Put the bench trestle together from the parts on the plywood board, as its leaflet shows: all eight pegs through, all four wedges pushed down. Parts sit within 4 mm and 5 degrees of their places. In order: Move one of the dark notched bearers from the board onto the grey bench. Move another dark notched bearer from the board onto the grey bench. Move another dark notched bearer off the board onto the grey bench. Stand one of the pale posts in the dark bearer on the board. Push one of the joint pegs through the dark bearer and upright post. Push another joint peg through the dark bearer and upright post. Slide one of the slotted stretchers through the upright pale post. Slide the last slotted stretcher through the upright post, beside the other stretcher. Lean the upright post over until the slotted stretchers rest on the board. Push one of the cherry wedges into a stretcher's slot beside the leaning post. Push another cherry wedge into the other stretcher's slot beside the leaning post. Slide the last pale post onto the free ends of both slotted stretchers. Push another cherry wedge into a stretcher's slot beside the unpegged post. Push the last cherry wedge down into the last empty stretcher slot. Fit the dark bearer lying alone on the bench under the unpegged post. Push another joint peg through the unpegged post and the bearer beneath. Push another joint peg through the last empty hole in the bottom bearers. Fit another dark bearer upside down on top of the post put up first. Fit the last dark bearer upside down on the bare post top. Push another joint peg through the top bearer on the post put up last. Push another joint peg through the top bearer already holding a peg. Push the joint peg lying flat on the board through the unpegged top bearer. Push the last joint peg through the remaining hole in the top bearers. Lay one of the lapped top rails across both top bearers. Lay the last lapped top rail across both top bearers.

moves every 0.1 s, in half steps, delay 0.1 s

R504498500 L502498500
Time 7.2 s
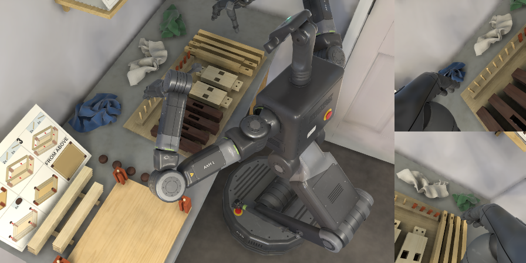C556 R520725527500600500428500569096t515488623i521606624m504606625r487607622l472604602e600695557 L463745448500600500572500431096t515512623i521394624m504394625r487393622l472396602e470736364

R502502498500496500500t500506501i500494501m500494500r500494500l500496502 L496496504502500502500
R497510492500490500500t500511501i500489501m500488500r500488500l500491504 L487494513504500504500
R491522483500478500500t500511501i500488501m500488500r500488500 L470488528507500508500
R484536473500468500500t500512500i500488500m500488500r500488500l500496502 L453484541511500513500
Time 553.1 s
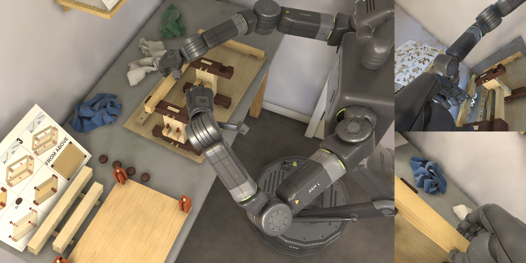C556 R469745478505599511410499544020t515530625i521564625m503564625r488564621l472561609e554704508 L497708412487590542494542409041t515481625i521426626m505425626r487425621l473423610e541728337

hold
R502498502
hold
hold
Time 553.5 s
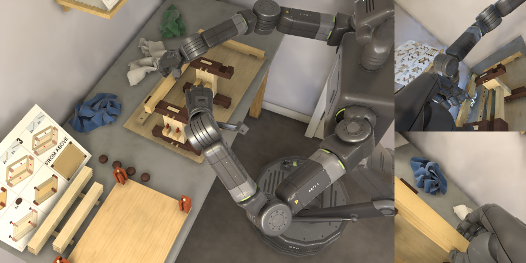C556 R469745478505599510410500544020t515530625i521564625m503564625r488564621l472561609e554704509 L497708412487590542494542409041t515481625i521426626m505425626r487425621l473423610e541728337

hold
R504498500
hold
R504498502
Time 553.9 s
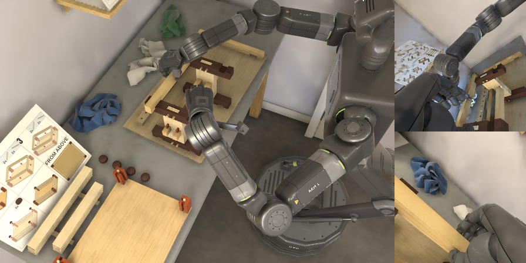C556 R469745478505599511410500544020t515530625i521564625m503564625r488564621l472561609e554704509 L497708412487590542494542409041t515481625i521426626m505425626r487425621l473423610e541728337

R504500504
hold
R504500504
R504500504
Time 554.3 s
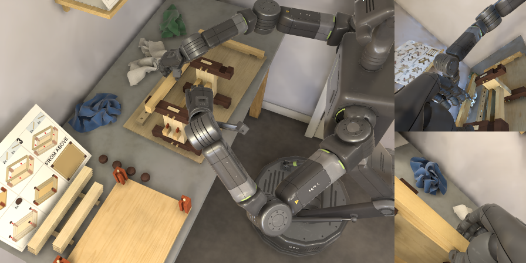C556 R469745478505599511410500544020t515530625i521564625m503564625r488564621l472561609e554704509 L497708412487590542494542409041t515481625i521426626m505425626r487425621l473423610e541728337

R504500506
hold
R504502504502500498500
hold
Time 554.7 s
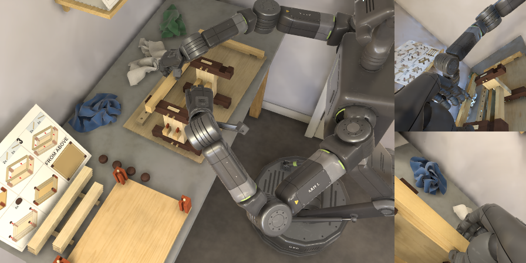C556 R469745479505599511410500544020t515530625i521564625m503564625r488564621l472561609e554704510 L497708412487590542494542409041t515481625i521426626m505425626r487425621l473423610e541728337

R504502502504500500500
R502504502
R502506500504500500500
hold
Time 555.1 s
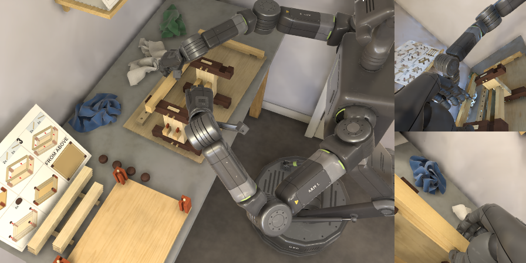C556 R469745479505599513410499544020t515530625i521564625m503564625r488564621l472561609e554704509 L497708412487590542494542409041t515481625i521426626m505425626r487425621l473423610e541728337

R502508500502500498500
R502510500502500498500
hold
R502498502500500500500
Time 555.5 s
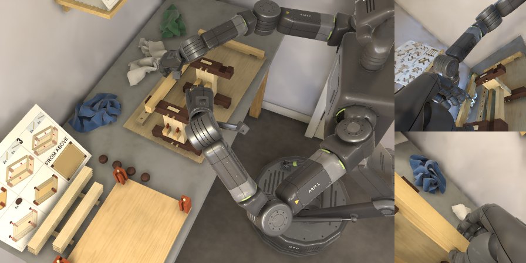C556 R469746478506599514410499544020t515530625i521564625m503564625r488564621l472561609e553704507 L497708412487590542494542409041t515481625i521426626m505425626r487425621l473423610e541728337

R504498504
hold
hold
hold
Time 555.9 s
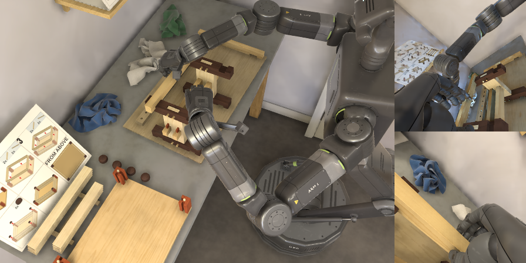C556 R469745478506599513410499544020t515530625i521564625m503564625r488564621l472561609e554704508 L497708412487590542494542409041t515481625i521426626m505425626r487425621l473423610e541728337

hold
R504500504502500500500
R504500506
R504500506i500488496m501495499r500499500
R507500508
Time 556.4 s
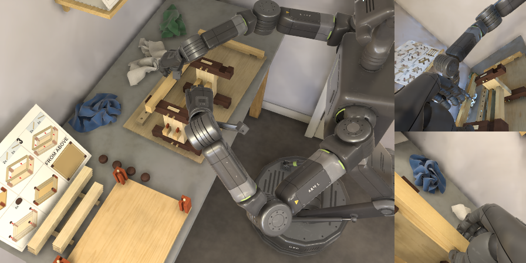C556 R469745479506599514410499543020t515530625i521564625m503564625r488564621l472561609e554704508 L497708412487590542494542409041t515481625i521426626m505425626r487425621l473423610e541728337

R507500508
R507500508
R505500508
R505500508
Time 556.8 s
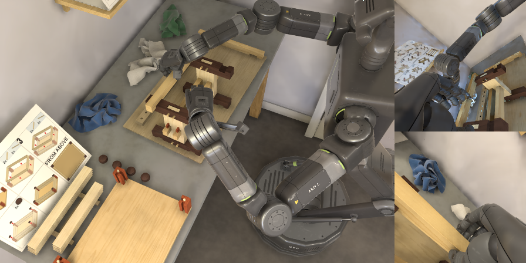C556 R470745479506599514410499543020t516530625i521565625m504565625r488565621l472561609e554704509 L497708412487590542494542409041t515481625i521426626m505425626r487425621l473423610e541728337

R507500508
hold
R507494508
hold
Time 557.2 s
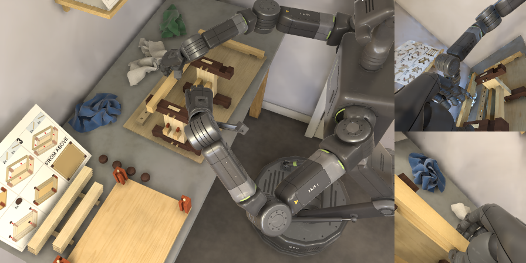C556 R470746480506599514410499543020t516530625i521565625m504565625r488565621l472561609e554704510 L497708412487590542494542409041t515481625i521426626m505425626r487425621l473423610e541728337

hold
R504496506
Rt500519494i499487496m500494498r500498499
hold
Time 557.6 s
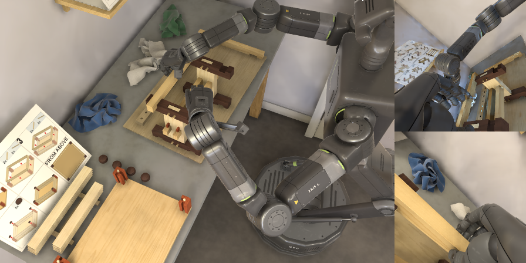C556 R470746480506599514410499543020t516530625i522565625m504565625r488565621l472561609e554704511 L497708412487590542494542409041t515481625i521426626m505425626r487425621l473423610e541728337

hold
hold
R504498504
R502498502502500500500
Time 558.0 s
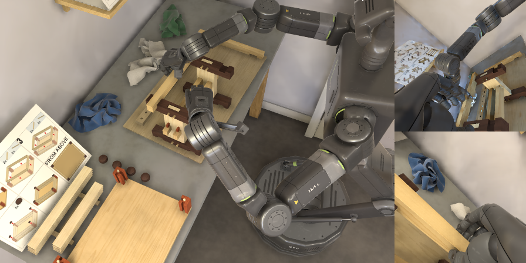C556 R470746480506599514410499543020t516530625i521565625m504565625r488565621l472561609e554704511 L497708412487590542494542409041t515481625i521426626m505425626r487425621l473423610e541728337

R502500502
R502500502
R502500502502500500500
R502498500
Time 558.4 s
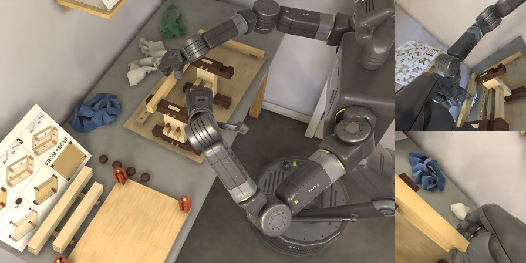C556 R470746480506599515410499543020t516530625i521565625m504565625r488564621l472561609e554704510 L497708412487590542494542409041t515481625i521426626m505425626r487425621l473423610e541728337

hold
R502500500
hold
R504500500
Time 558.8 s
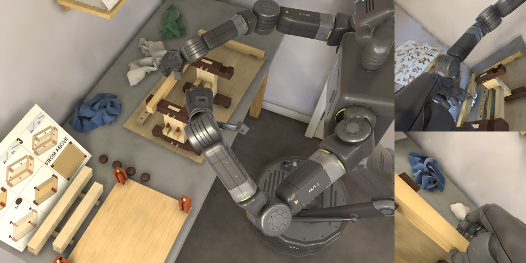C556 R470746480506599516410499543020t516530625i521565625m504564625r488564621l472561609e554704509 L497708412487590542494542409041t515481625i521426626m505425626r487425621l473423610e541728337

hold
R502500500
hold
hold
R504500504t499519494m501493497r500499500
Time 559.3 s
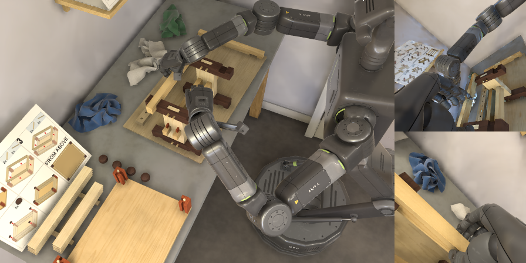C556 R470746480506599516410499543020t515530625i521565625m504564625r487565621l472561609e554704509 L497708412487590542494542409041t515481625i521426626m505425626r487425621l473423610e541728337

hold
R502496502
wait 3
R504498502t499517495i499489497m500495498
Rt500507498i500495499m500498499
Rt500499500i500501500m500501500r500501500
Rt500499500l500501500
